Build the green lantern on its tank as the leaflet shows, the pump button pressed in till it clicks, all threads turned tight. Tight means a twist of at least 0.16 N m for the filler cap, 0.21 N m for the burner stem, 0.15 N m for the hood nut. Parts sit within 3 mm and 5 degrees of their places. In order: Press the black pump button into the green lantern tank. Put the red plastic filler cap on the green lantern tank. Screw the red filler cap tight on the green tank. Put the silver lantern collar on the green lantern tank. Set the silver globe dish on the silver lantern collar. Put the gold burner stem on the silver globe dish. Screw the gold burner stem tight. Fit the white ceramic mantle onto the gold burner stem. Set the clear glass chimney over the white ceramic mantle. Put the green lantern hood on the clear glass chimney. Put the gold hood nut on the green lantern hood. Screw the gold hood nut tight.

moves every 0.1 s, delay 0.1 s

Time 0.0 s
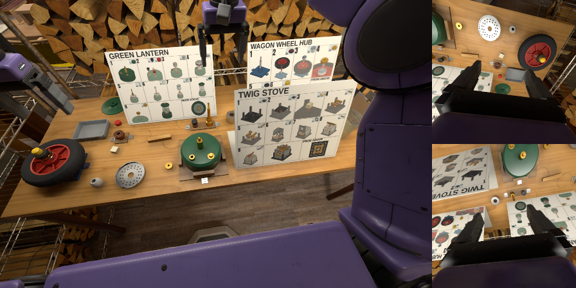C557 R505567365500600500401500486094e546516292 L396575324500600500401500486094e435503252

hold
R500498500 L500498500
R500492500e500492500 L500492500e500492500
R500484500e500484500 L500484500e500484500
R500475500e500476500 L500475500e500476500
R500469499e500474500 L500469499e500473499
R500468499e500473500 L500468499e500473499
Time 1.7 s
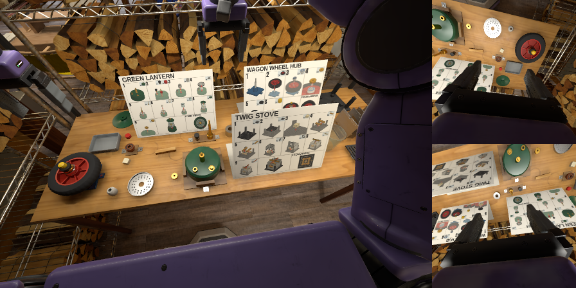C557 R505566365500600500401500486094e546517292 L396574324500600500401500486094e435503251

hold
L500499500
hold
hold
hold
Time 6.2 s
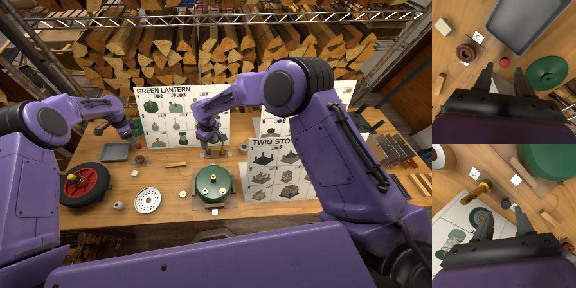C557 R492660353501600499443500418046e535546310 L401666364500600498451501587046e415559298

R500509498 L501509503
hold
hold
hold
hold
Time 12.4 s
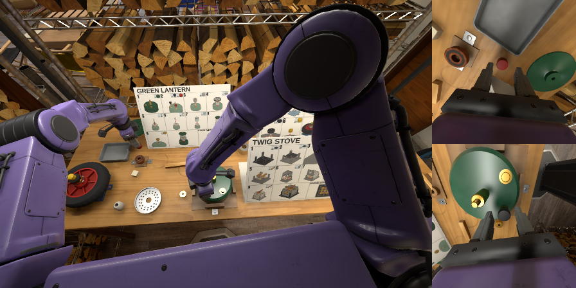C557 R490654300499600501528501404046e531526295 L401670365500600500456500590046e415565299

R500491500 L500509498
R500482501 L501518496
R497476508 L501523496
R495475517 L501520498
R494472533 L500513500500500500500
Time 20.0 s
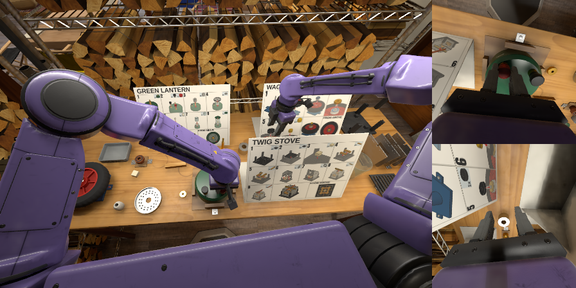C557 R563639361500600500528500404046e599538300 L507657301500600500400500505026e445545298

L499502500500573500500
L499501501500573500500e482525507
L499501501500573501500e484525506
L499501501500573501500
L499501501500573500500e487524504
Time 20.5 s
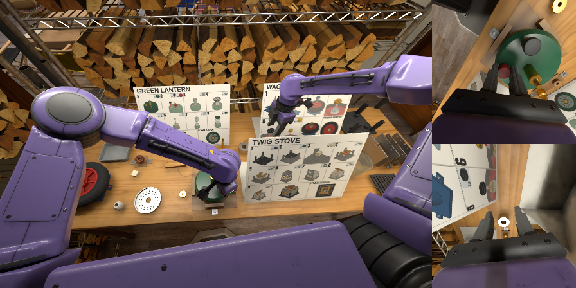C557 R563639361500600500528500404046e599538300 L507657301500600500457500590026e437556301

L499501501500573500500
L499501501500573500500e489522502
L499501501500573500500
L499501501500572500500e490522501
L499501501500572500500e491520500
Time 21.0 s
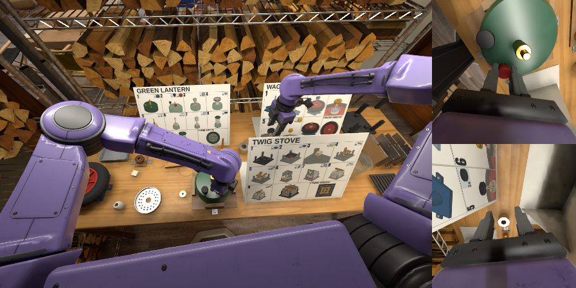C557 R563639361500600500528500404046e599538300 L507657301500600500559500581026e432565303

Re500500501 L500501501500572500500e491522500
L500501501500571500500
L500501501500563500500e493516500
Re500500501 L499501500500551500500
L499501500500532500500
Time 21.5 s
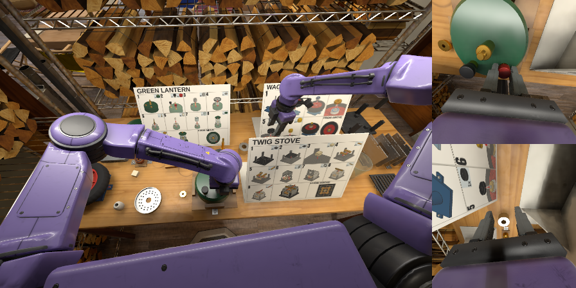C557 R563638361500600500528500404046e599538300 L507657301500600500600500492026e429572303

hold
hold
hold
hold
L499501501500500500512
hold
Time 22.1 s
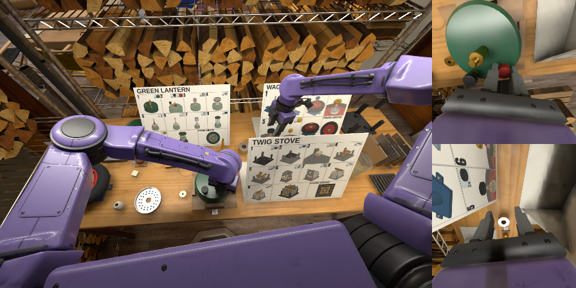C557 R563639361500600500528500404046e599539300 L507658301500600500596500472026e428575303

hold
hold
L500499499500491500500e500500500
L500499499500476500500
L500499499500458500500e503492501
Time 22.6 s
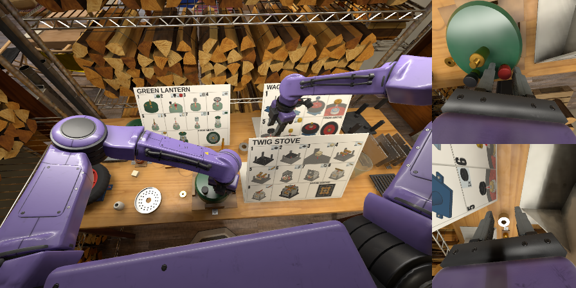C557 R563639361500600500528500404046e599539300 L507658301500600500596500473038e428575302

L500500500500443500500
L501500500500434500500e508485501
L500500500500429500500e508483500
L500499500500428500500e507483500
L499500499500428500500
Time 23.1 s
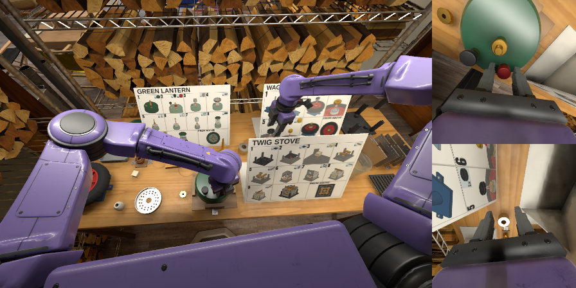C557 R563640361500600500528500404046e599539300 L507659301500600500586500551038e430570303

L500498500500428500500e510480499
L500500500500428500500
L500500500500428500500e510483498
R500500500 L500500500500428500500
L500499500500428500500e513479496
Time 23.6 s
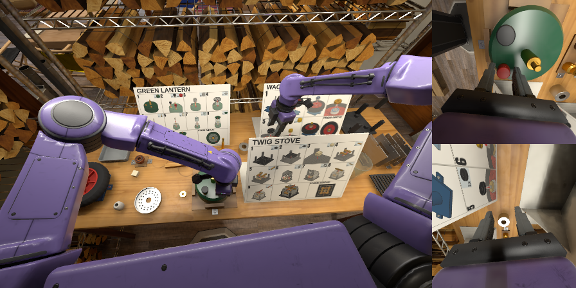C557 R563639361500600500528500404046e599539300 L507658301500600500497500600038e435561302

L500499500500428500500e514478495
L500499500500428500500
L500500499500428500500e515479494
L500500500500428500500
L500500500500427500500e518478491
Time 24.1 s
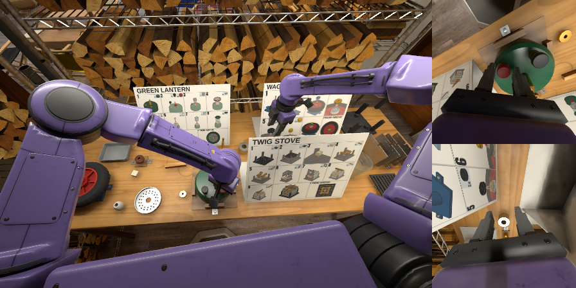C557 R563639361500600500528500404046e599538300 L507657301500600500410500545038e441551300

L500500500500428500500
L500499500500428500500e522476487
L500499500500433500500
L500499500500442500500e519482488
L500500500500458500500
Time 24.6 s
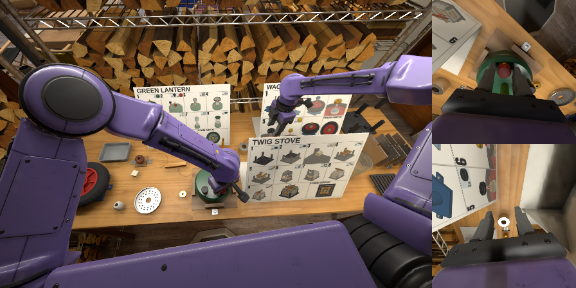C557 R563639361500600500528500404046e599539300 L507657301500600500418500443038e450541295

L500500500500477499500
L499500500500491500462
hold
hold
hold
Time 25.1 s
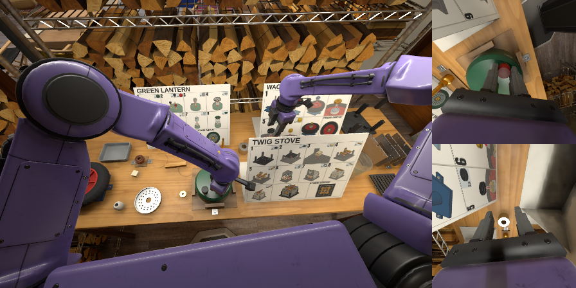C557 R563639361500600500528500404046e599539300 L507658301500600500445500417027e454538293

L499500500501509500500
L499500500501524500500e490507506
L500500500500542500500
L500500500500558500500e477520514
L499500500500567499500
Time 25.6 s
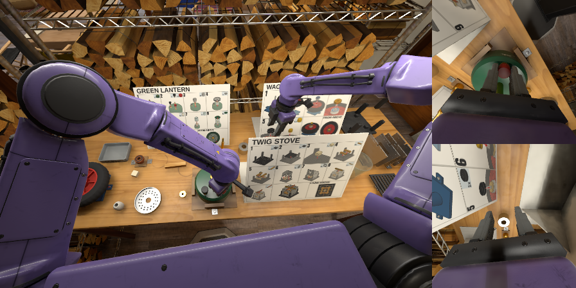C557 R563639361500600500528500404046e599539300 L507658301500600500422500437027e451540294

L499500500500571499500e474525514
L499500500500571500500
L499500500500572500500e478525510
L499500500499572500500
L499500500499572500500e480528508
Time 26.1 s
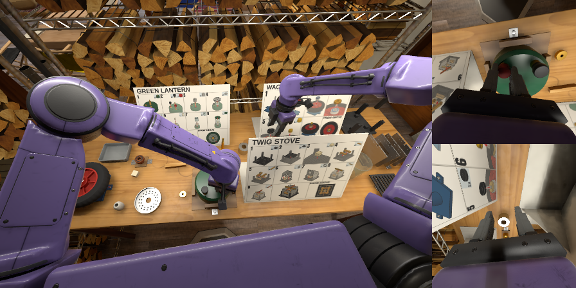C557 R563639361500600500528500404046e599539300 L507658301500600500407500537027e442549299

L499500501500572500500
L499500501500572500500e486524505
L499501501500572500500e486524504
L499501501500572500500
L499501501500572500500e489520502
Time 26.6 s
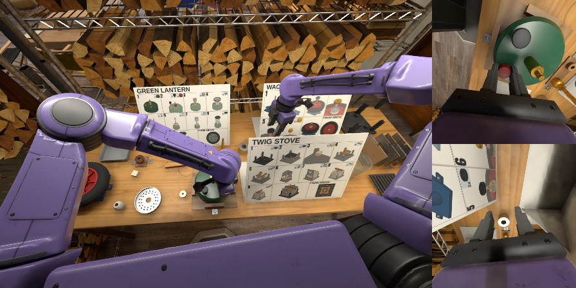C557 R563639361500600500528500404046e599539300 L507658301500600500488500599027e435560302

L499501501500572500500e491519501
L499501501500572500500e491521501
L499501502500572500500e491521500
Re499498501 L500501502500572500500
L500501502500572500500e494518500
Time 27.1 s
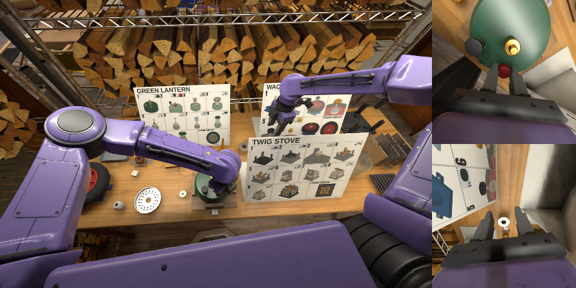C556 R563638361500600500528500404046e599538300 L507657301500600500581500558027e430568303

L500501502500567500500e494516500
Re500500501 L500501502500558500500
L500501502500542500500e496512499
L500501502501524500500
hold
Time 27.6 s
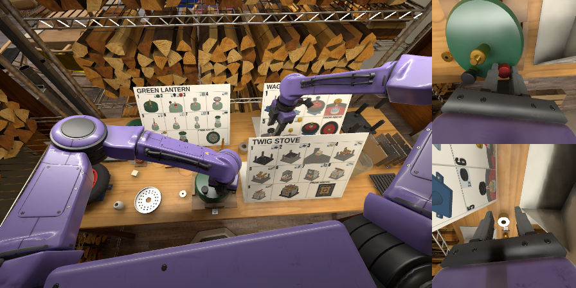C557 R563639361500600500528500404046e599539300 L507658301500600500597500476027e428575303

hold
hold
L500501502500499500511
hold
hold
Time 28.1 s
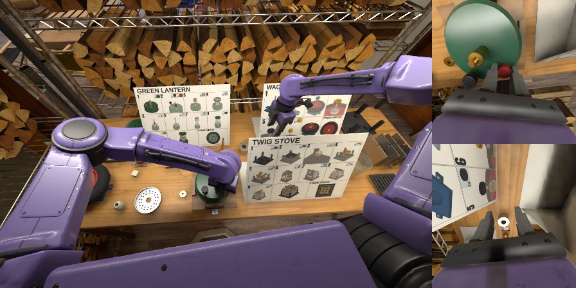C557 R563639361500600500528500404046e599539300 L507658301500600500596500471038e428576303

L500500499
L500499499501497500500
L500499499501485500500
L500500500500468500500e504492501
L500500500500450500500e505489501
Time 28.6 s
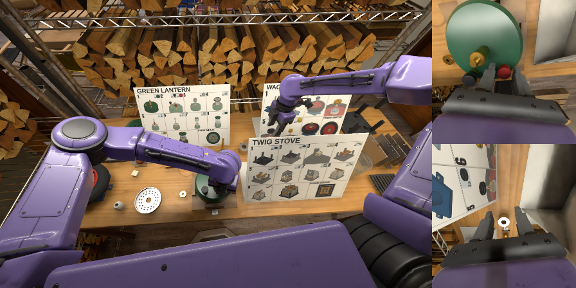C557 R563639361500600500528500404046e599539300 L507658301500600501598500480038e428576303

L500500500500438500500
L500499499500431500500e508483501
Re499499501 L500500499500428500500
L500500499500427500500
L500501500500428500500
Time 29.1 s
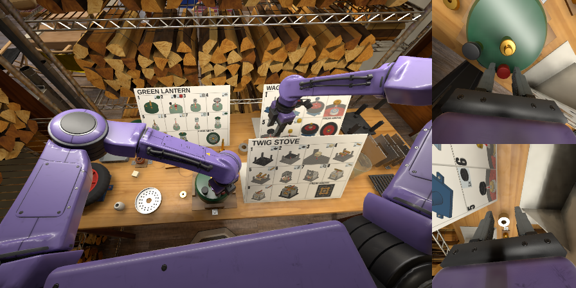C557 R563640361500600500528500404046e599539300 L507659301500600501573500568038e430570303

L500499500500428500500e510480499
L500499500499428500500
L500499499500428500500e509482498
L499499500500428500500
L500500500500428500500e513479496
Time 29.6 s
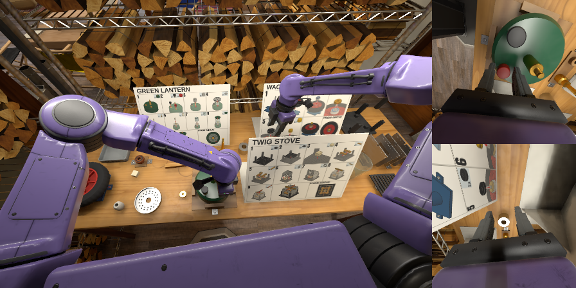C557 R563639361500600500528500404046e599538300 L507658301500600500475500597038e435561302

L500500500500428500500e514478495
L500500500500428500500
L500500500500428500500e515479494
L500500500500428500500
L500500500500428500500e518478491
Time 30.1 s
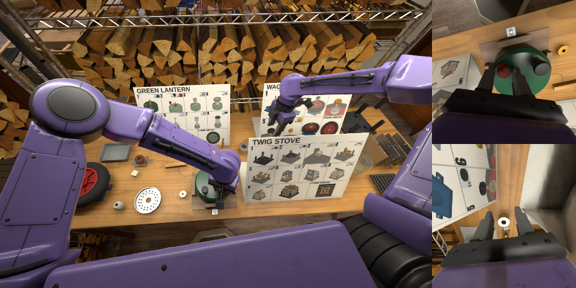C557 R563639361500600500528500404046e599538300 L507658301500600500403500524038e441551300

L500499500500428500500
L500500500500429500500e521477488
L500499500500437500500
L500500500501449500500e517485490
L499500500501468500500
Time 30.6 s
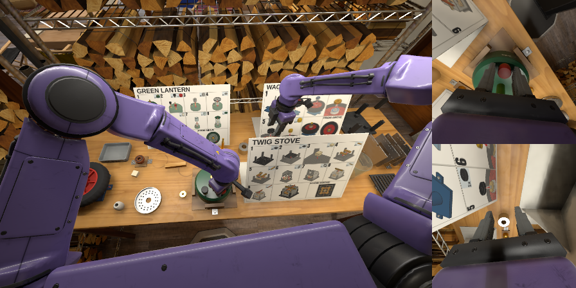C557 R563639361500600500528500404046e599539300 L507658301500600499429500430038e450542295

L500500499500485500462
hold
hold
hold
L500500501500503500500
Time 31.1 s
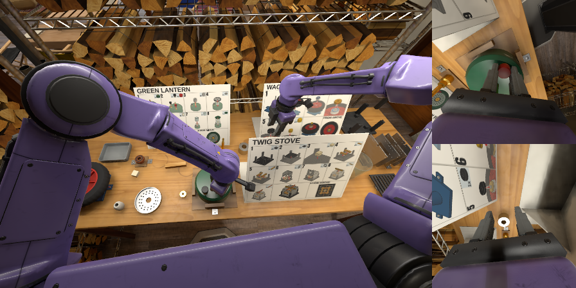C557 R563639361500600500528500404046e599538300 L507658301500600500444500417027e454539294

L500500500500516500500
L500500500500532500500
L500500500500550500500e481516511
L500500500500562500500
L500500500499569500500e474526514
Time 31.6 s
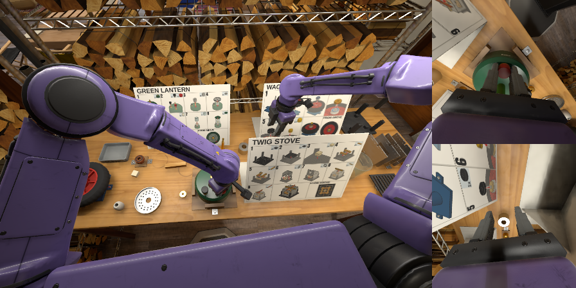C557 R563639361500600500528500404046e599538300 L507658301500600500416500445027e451542295

L500500500499572500500
L500500500499572500500e477527511
L499500500500572500500
L499501500500572500500e480526508
L499501500500572500500
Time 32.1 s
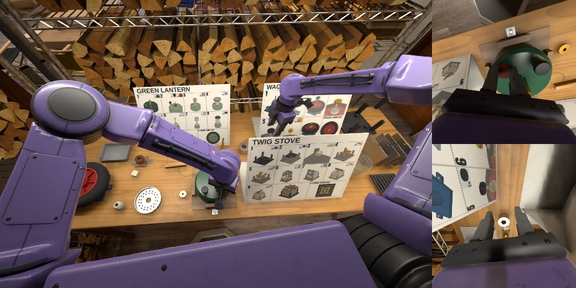C557 R563639361500600500528500404046e599538300 L507658301500600500411500546027e441552300

L499501500500572500500e485524505
L499501500500572500500
L499501500500572500500e487523503
L499501501500572500500
L499501501500572500500e488523502
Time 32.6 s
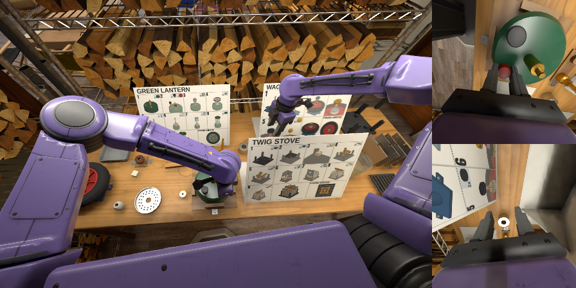C557 R563639361500600500528500404046e599539300 L507659301500600500499500600027e434562302

L499501501500572500500
L499501501500572501500e491521500
Re501503499 L499501501500573501500
L499501501500573500500e492519500
L499501502500571500500e492518499
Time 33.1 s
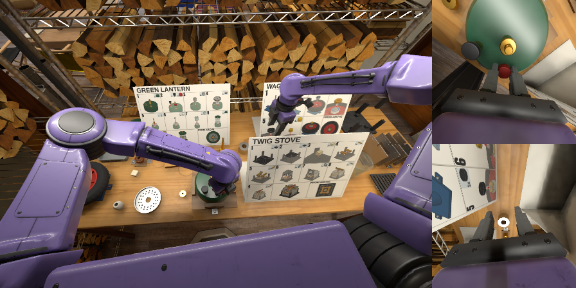C557 R563638361500600500528500404046e599538300 L507658301500600500587500549027e430570303

L500501501500563500500
L500501500500552500500
L500501499500534500500
L500501500500518500500
hold
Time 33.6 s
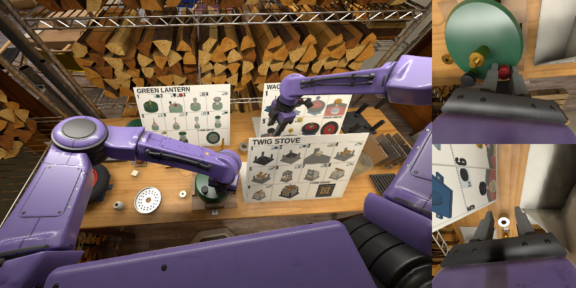C557 R563639361500600500528500404046e599539300 L507659301500600500597500475027e428575302

hold
hold
L499501499500501500511
Le499505499
hold
hold
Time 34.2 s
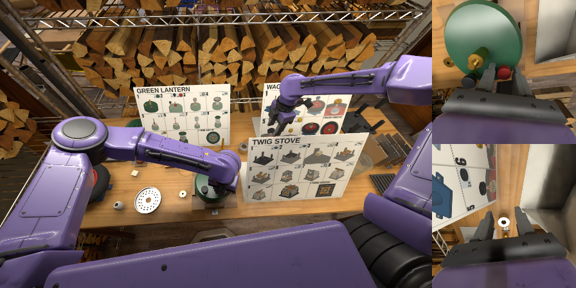C557 R563639361500600500528500404046e599539300 L507659301500600500596500472038e428576302

R499501500500498500524 L500499500
R493504500500491500500 L500488500
R485509500500481500500e496511506 L500476499
R472517501500468500500 L495464496500498500500
R462524501500457500500 L487460493500497500500
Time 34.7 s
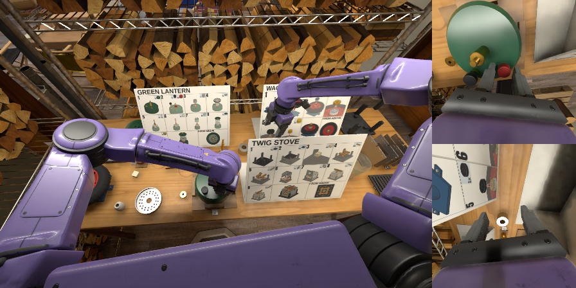C557 R561642361500600500537500407070e598540301 L507657301500600500596500472038e427576302

R455530501500448500500 L472464496500495500500
R453535499500444500500 L458475501500495500500e459482487
R457538496500444501500 L445489507499494500500e448493481
R462538494500448501500 L438499511499495501500e443500476
R472534493501458501500 L435508512499495501500e442505471
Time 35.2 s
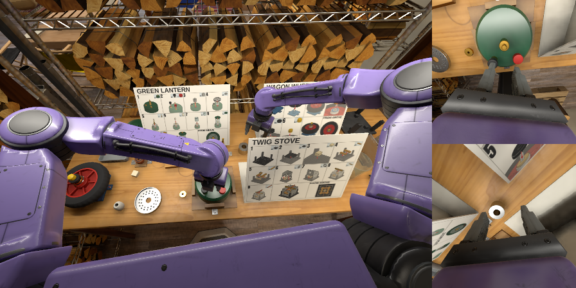C557 R543653361500600499589499455070e590550311 L495643301501600501597500477038e414566298

R480527493501469501500 L434514510500495501500e443509466
R490516495501483501500 L435519507500495500500e447511462
L435523505500496501530e450513459
L436525502500496501500e455516456
R500500500500500500500 L437527498499497501500
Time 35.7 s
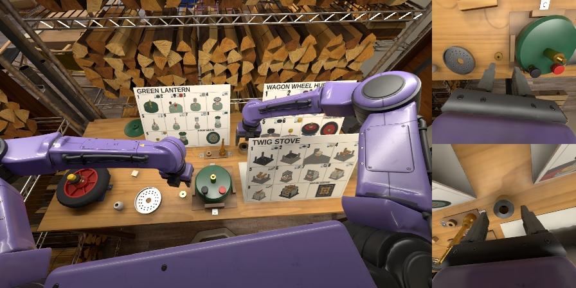C557 R536664358500600500600500497070e586558315 L467649305501600501599500484049e389569284

L439530494500496500500
L441532490500497500500
L444533485500497501500
L448532482500497501500e479513452
L459528482500497501500
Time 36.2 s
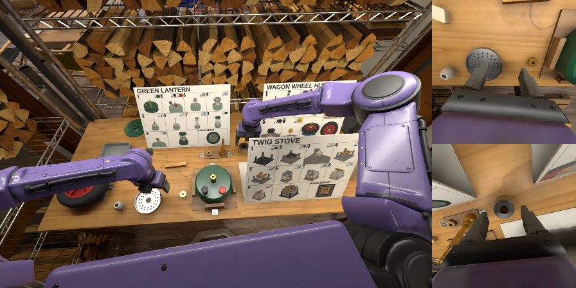C557 R536664358500600500600500497070e586558315 L441661302501600500599500489068e374575263

L470522485
L484514490
R500500500 L493506496
L499502499500499500500
L500500500
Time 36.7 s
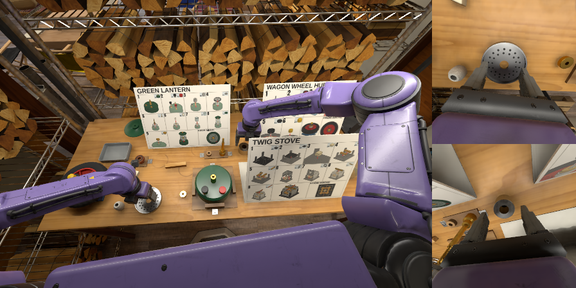C557 R536664358500600500600500497070e586558315 L429670297500600500600500492068e369578251

hold
R500501500
R500506500
R500513499
R500519499
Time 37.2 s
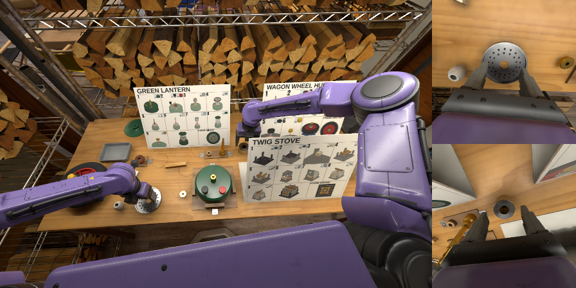C557 R535665359500600500600500497070e586558315 L429670297500600500600500492068e369578251

R500521499
R501519500
R501516500
hold
R500504500
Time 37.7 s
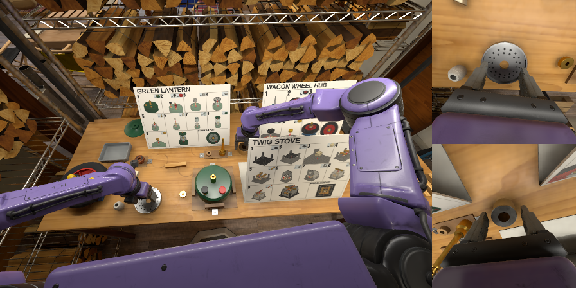C557 R536673358500600499600500497070e584562317 L429670297500600500600500492068e369578250

hold
R500500500500500500460
R500500500500500500460
R500500500500500500460
R500500500500500500490
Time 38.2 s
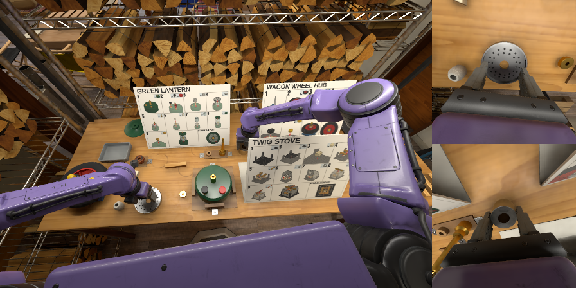C557 R535673358500600500600500497051e583563317 L429670297500600500600500492068e369578251

R500498500500500500490
R500490500500500500490
R499478500e508488495
R496462499e510481493
R492450498
R487442497
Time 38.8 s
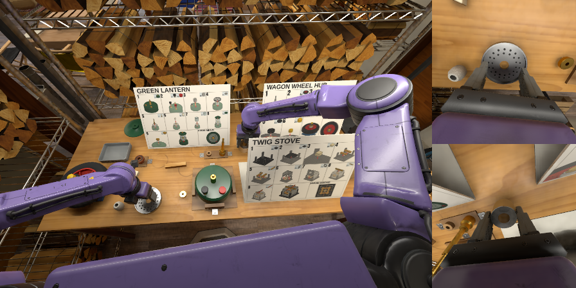C557 R535665358500600500600500497051e585560315 L429670297500600500600500492068e369578250

R482439496
R476440493
R472443490
R468447486e489473492
R465451480e487475492
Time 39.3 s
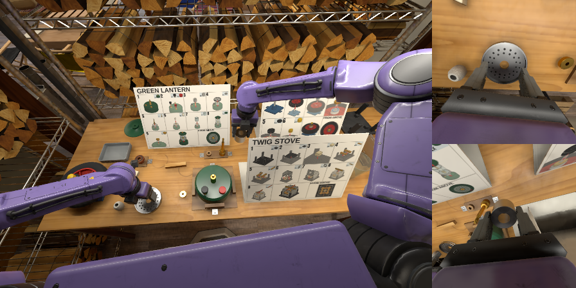C557 R526640356500600500600500497051e585546311 L429670297500600500600500492068e369578250

R462460471
R462470463
R463484454
R467496448
R471507444
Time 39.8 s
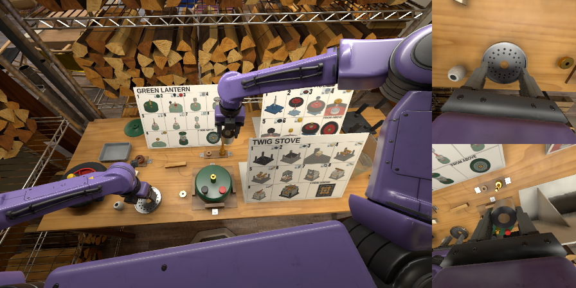C557 R510626341500600500600500497051e579535308 L429670297500600500600500492068e369578250

R476513443e482490498
R479518444
R482519448
R485518457
R489514468
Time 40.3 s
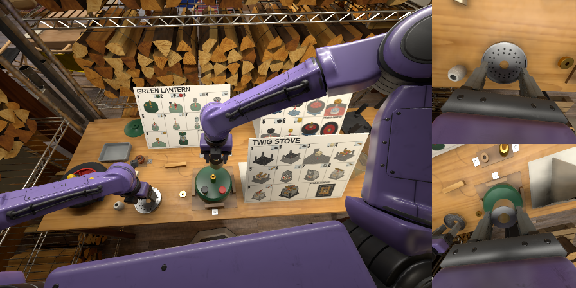C557 R500633318500600500600500497051e569530307 L429670297500600500600500492068e369578250

R494509481
hold
hold
hold
R500499500
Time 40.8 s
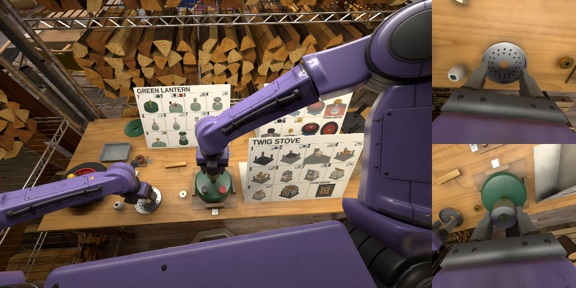C557 R498636311500600500600500497051e564529306 L429670297500600500600500492068e369578250

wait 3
R500499500
hold
hold
R499508499
R499516498
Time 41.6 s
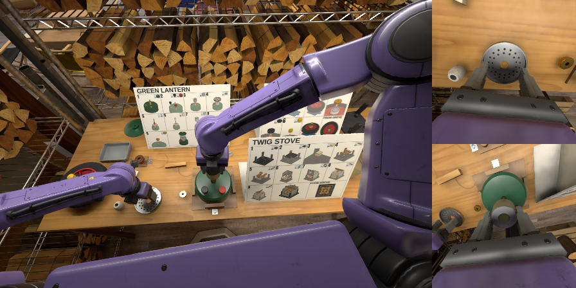C557 R498635311500600499600500497051e564529306 L429670297500600500600500492068e369578250

R500520498
R500517499
R500514500
R500513500
R500518500
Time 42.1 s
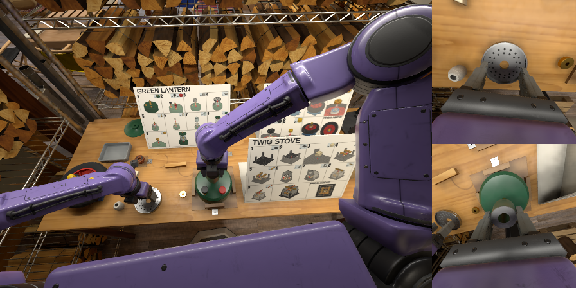C557 R498642311500600499600500497051e561532308 L429670297500600500600500492068e369578250

R500524500e491514508
R500526500
R500523500
R500517500
R500512499
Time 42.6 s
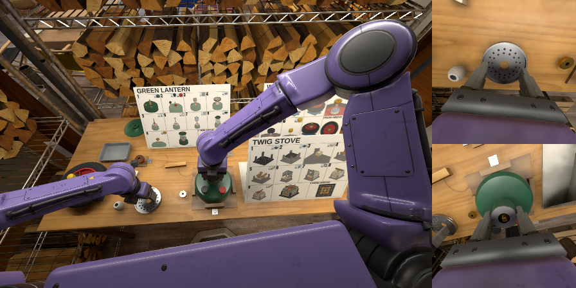C557 R498651311500600499600500497051e557537311 L429670297500600500600500492068e369578250

R500507499
hold
R500501500
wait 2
R500501500500500500519
hold
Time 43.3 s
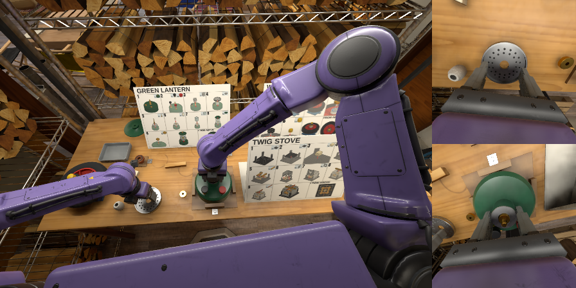C557 R498654311500600500600500497051e555538312 L429670297500600500600500492068e369578251

hold
hold
R500494500 L500504499
R500482500 L501511499
R500471500 L501518499
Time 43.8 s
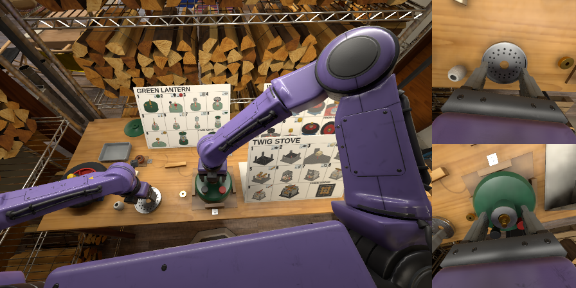C557 R498654311500600499600500497070e555538312 L429670297500600500600500492068e369578250

R500466501 L501519499
R503466509 L500515499
R505467522 L500508499
R509468537 L501503500500499500520
R513468549e531503500 L501500501500498500500
